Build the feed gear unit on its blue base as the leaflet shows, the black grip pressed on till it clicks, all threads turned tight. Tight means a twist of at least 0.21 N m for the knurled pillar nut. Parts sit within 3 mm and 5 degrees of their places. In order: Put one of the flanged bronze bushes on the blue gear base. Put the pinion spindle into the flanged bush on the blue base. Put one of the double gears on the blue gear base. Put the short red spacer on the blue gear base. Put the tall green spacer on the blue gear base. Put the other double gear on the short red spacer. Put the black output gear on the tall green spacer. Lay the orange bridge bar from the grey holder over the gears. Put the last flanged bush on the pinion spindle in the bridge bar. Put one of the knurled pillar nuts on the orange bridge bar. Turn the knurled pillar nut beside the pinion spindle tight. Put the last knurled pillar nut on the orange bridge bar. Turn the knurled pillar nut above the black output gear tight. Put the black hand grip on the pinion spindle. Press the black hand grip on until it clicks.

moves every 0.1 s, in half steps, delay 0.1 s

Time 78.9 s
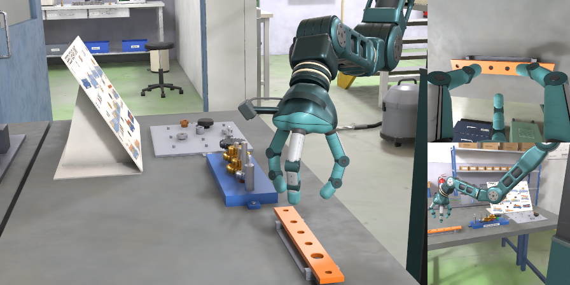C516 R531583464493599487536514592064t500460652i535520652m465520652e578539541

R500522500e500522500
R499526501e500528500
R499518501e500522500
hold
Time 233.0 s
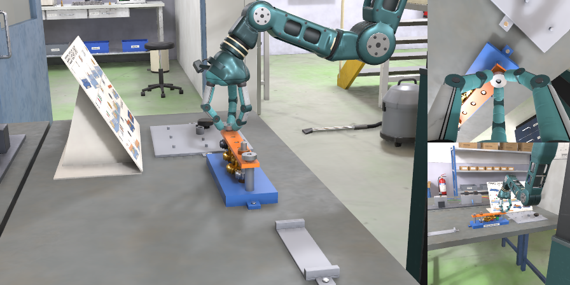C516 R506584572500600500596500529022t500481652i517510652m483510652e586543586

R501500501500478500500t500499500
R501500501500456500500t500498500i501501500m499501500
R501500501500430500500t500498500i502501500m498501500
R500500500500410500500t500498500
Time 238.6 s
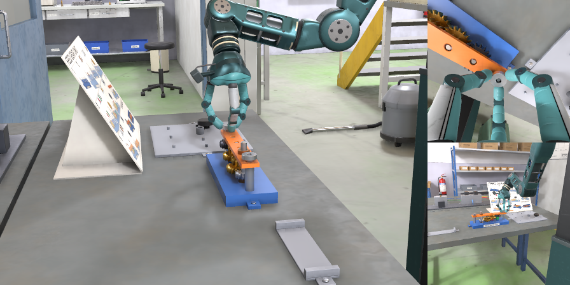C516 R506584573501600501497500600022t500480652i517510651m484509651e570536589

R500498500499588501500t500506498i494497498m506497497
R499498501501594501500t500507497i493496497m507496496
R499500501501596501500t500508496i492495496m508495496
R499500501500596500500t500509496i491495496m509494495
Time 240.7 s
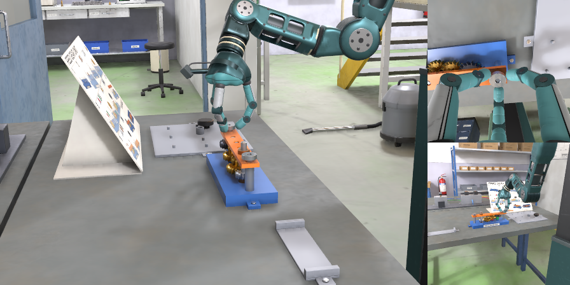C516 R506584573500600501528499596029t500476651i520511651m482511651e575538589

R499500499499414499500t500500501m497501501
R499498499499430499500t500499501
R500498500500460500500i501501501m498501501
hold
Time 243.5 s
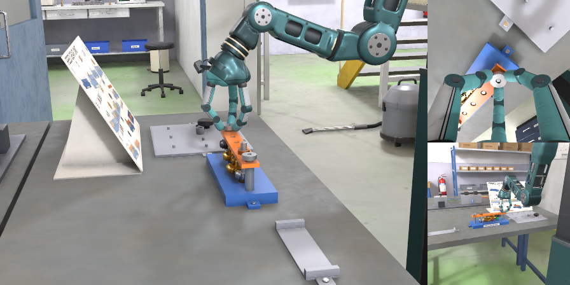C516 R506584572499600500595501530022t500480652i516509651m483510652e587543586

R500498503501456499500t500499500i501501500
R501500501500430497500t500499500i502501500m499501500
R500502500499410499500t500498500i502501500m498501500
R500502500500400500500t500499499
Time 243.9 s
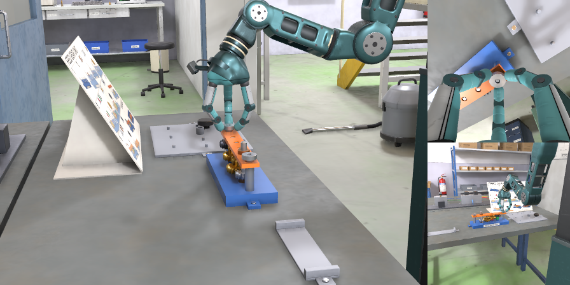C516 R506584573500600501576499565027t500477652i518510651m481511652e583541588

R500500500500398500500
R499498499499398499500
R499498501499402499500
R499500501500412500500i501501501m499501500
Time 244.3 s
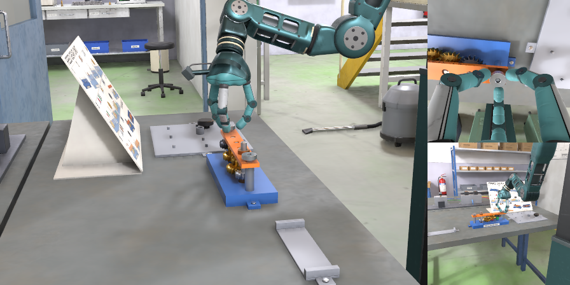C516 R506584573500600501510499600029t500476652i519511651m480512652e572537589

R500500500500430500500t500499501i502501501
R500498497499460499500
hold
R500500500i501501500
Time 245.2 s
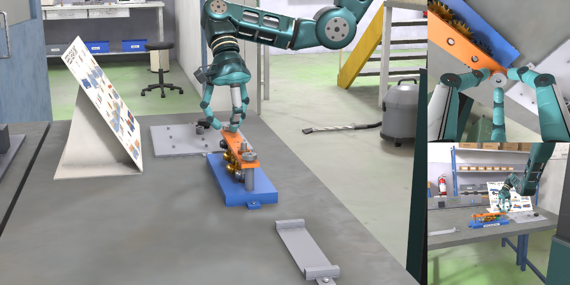C516 R506584573500600500468500595032t500476653i521512652m479512652e566534589

Rt500505500m504498500
Rt500501500i496498500m504498500
Ri501500500m504498500
Rt500507497i493496497m507496497
Rt500521490i477487486m522487486
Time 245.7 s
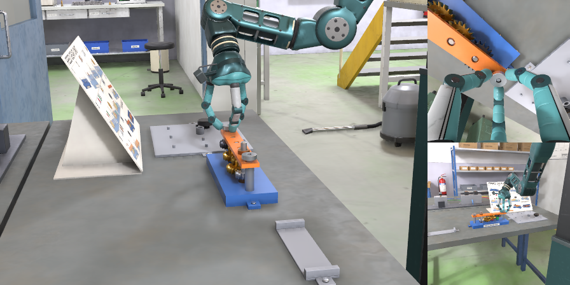C516 R506584573500600500468500595024t500479653i518510652m484509653e566534589

Rt500526486i470483479m528484479
hold
Rm526485481
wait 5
R497498500
hold
Rt500526485i471482479m527484480
Rt500529483i467480475m531482476
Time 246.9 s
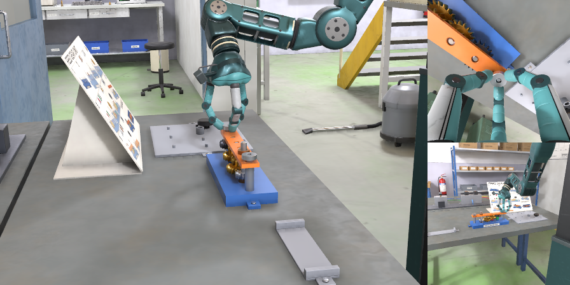C516 R506584573500600500468500595020t500481652i517510651m485508651e566534589

R497498500501504501500t500533479i463478468m535480470
R497498500501528501500i463478468
R497496500500556500500i463478468
R497496500500570500500i463478469
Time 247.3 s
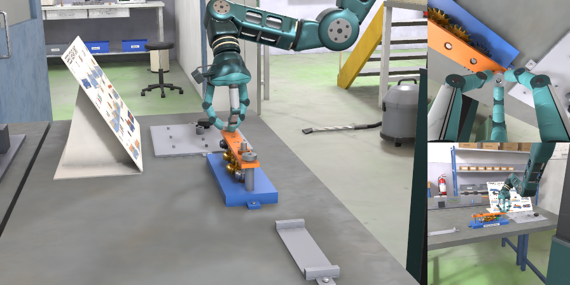C516 R506584573500600500488500599020t500481652i516509651m486508651e569536589

R497498500501572501500i463478468
R497498500500572503500
R497496500500572503500
R496496501500572500500i463477468
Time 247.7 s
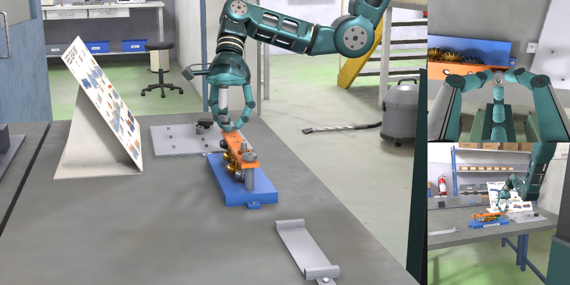C516 R506584572500600500541500591020t500481652i516509651m486508651e578540589

R497498503500570500500i463477468
R497496503501554501500i464477468
R497496503501534501500i464477468
R499500501500486500500i463477468
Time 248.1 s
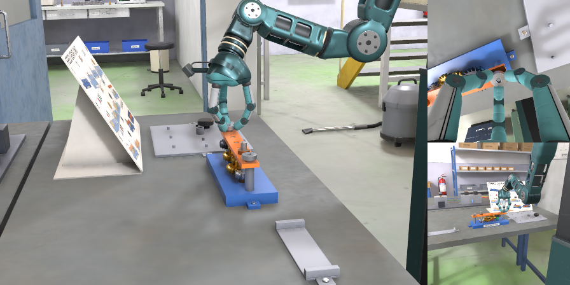C516 R506584572500600500572500569020t500481652i517510651m486508651e583542587

Ri463477468
Ri463477468
R499500501500502500500i464477468
Ri464477468
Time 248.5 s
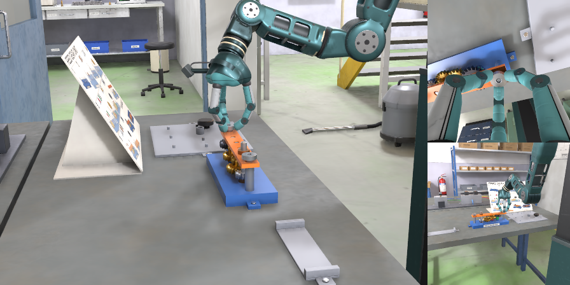C516 R506584572500600499565500576020t500481652i516510651m486508651e582541588

R499500501500510500500i464477468
R499500501500530500500i464477468
R499500501500534500500i464477468
R499500501500520500500i464477468
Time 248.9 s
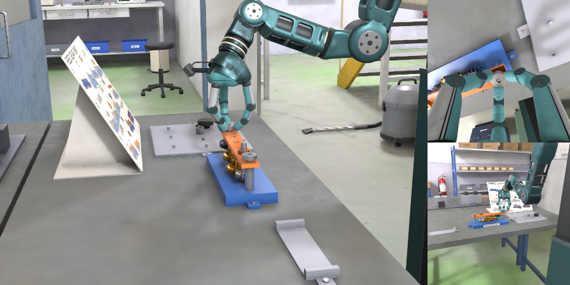C516 R506584572500600499576501565020t500481652i517510651m486508651e584542587

R499500501501508499500i464477468
Ri464477468
Ri464477468
Ri464476468
Ri464476468
Ri464476468
Ri464476468
Rt500519490i478485485m521487486
R499498501t500502499i497498499m502499499
Rt500499500i501500500m499500500
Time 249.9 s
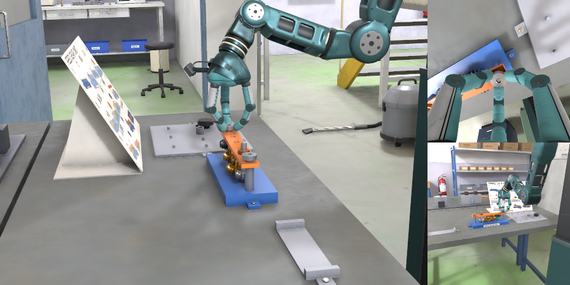C516 R506584572500600500577500564021t500480652i517510652m485509651e584542587

R499498501t500499500m499500500
Rt500499500i501501500m500500499
Rt500498499i502501499m499500499
R500492503500502500500t500492500i507504500m493504500
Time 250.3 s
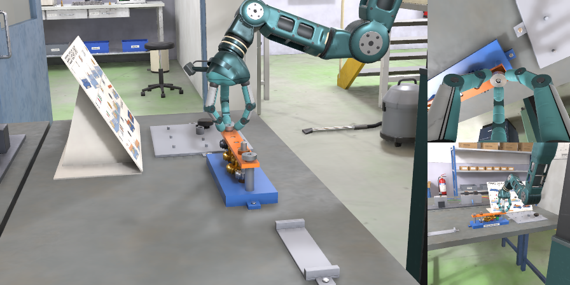C516 R506584572500600500578500563027t500477652i519511652m482510652e584542587

R500478511t500487500i511506501m486508500
R497472532500504506500t500490500m488507501
R492472565499510514500t500495500m493504501
R491480590499514525500i503502500
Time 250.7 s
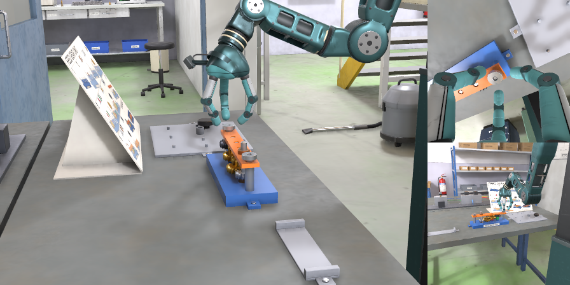C516 R505579577497600499579503561050t500466652i528516652m470517652e585542589

R489490606503516535500
R488500611506516538500
R487506610508516539500
R487512610510514529500
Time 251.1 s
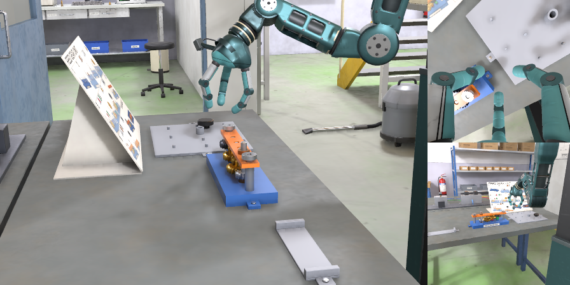C516 R502577601471596503583523551053t500465652i530517652m469518653e596545593

R484514610511514515500
R481516610508514503500
R480520608505512493500
R482522607502510487500
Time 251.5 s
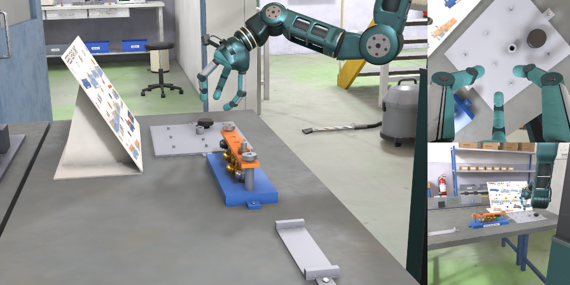C516 R498581625464592512585528544053t500465652i530517652m469518653e591543598

R483524600499508484500
R487524580498506486500
R492522553498504489500
R496516528499504493500
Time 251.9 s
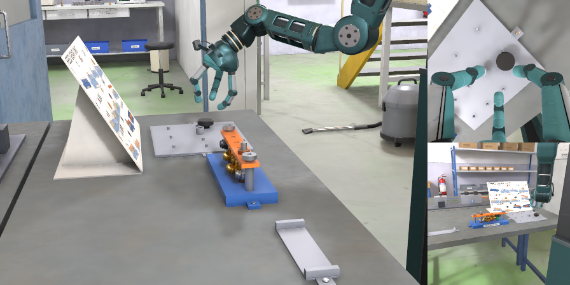C516 R495586645474596512590519539053t500465652i530517652m469518653e580538609

R498506510500502497500
hold
hold
hold
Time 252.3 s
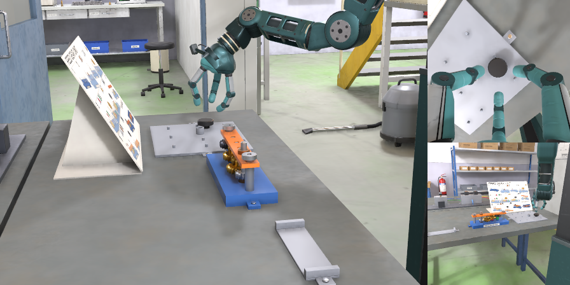C516 R495588648476596512591517538053t500465652i530517652m469518653e579537610

hold
R501502499
hold
hold
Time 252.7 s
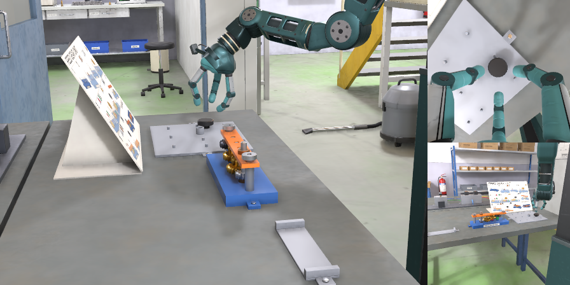C516 R495588647476596512591517538053t500465652i530517652m469518653e579537609

hold
R487518504491500481500
R476538509482498465500
R474544510483498467500
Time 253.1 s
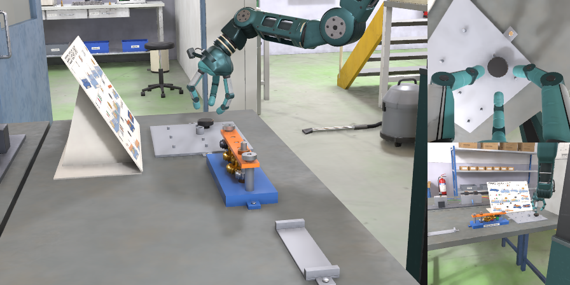C516 R493592648489599506592508538053t500465652i530517652m469518653e570531615

R486546508487500477500
R496540501492500488500
R503530497
R506516497
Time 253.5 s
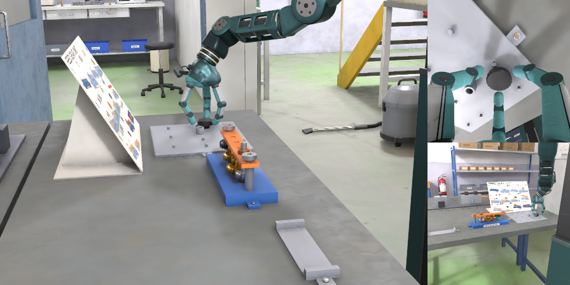C516 R491601649500600499593500538053t500465652i530517652m469518653e560522621

hold
hold
R499502501
hold
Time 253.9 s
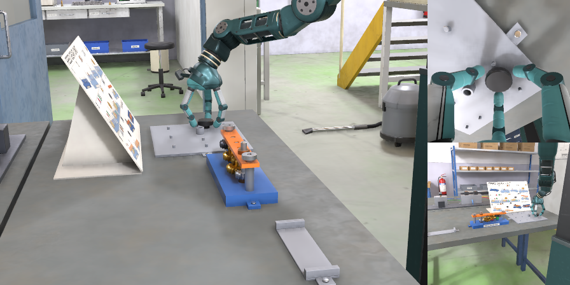C516 R491601649500600499593500538053t500465652i530517652m469518653e560522621

Rt500502500i498499500m502499500
Rt500505500i496498500m505497500
hold
Rt500505500i496498500m505497500
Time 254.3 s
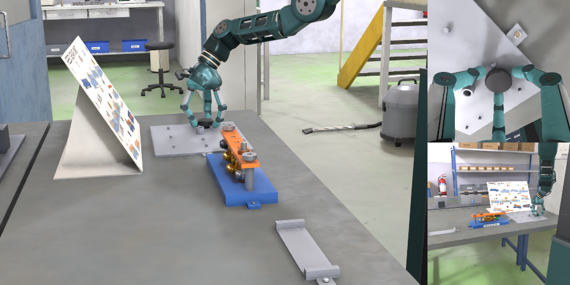C516 R492601649500600499593500538046t500469652i527516652m473516653e560522621

Rt500505500i496498500m505497500
Rt500505500i496498500m505497500
Rt500502499i497498499m504498498
Rt500506497i490494496m510494495
Rt500511495i484491493m516491492
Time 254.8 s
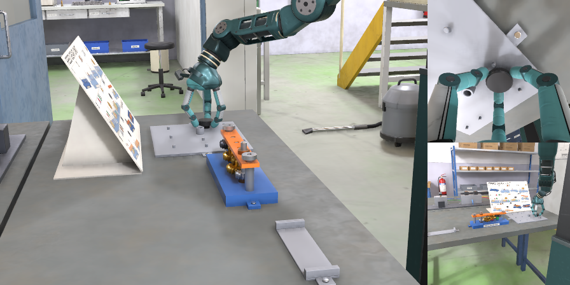C516 R492601649500600499593500538040t500472652i525515652m476514652e560522621

Rt500513495i483490492m516491492
Ri484491493m516491493
hold
hold
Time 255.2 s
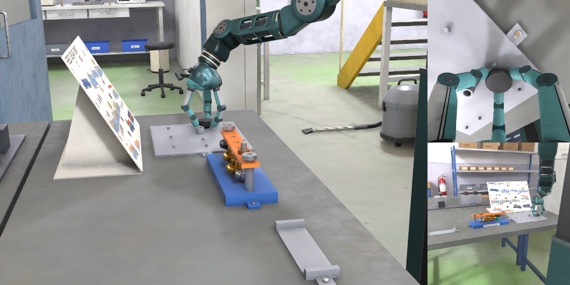C516 R492601649500600499593500538038t500473652i524514652m477514652e560522621

R500482494
R501464486501498501500
R506452465504496504500
R512446445505494509500
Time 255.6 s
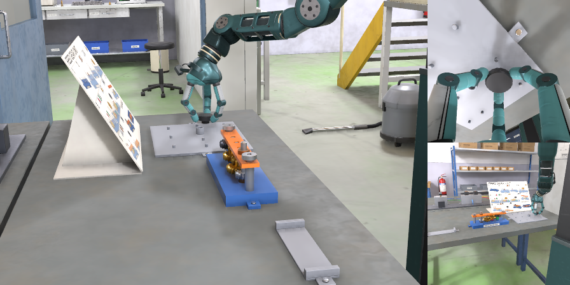C516 R492593644497600501592502540038t500473652i524514652m477514652e565527617

R517448427508490517500
R519454414510488529500
R521460405510486534500
R524464396510482537500
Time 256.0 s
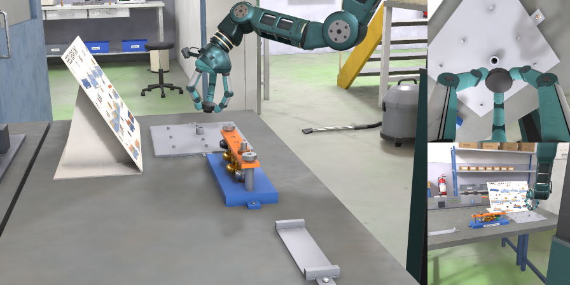C516 R495584628479597507587515548038t500473652i524514652m477514652e581540603

R523466392509480533500
R522470388503480521500
R520474386498478510500
R519478388496476501500
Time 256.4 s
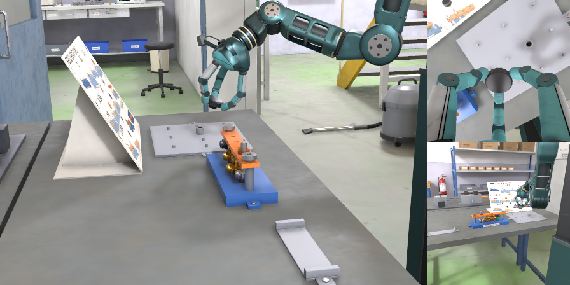C516 R500577603461592506574528561038t500473652i524514652m477514652e597545592

R519480390496476498500
R520482389496474498500
R520484386496474498500
R520484386497474500500
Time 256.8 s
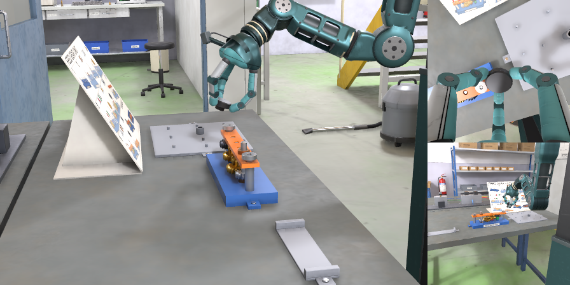C516 R505573575462592496560528575038t500473652i524514652m477514652e600545589

R520488386497474500500
R520490389496474498500
R517492389498474491500
R517496386502474479500
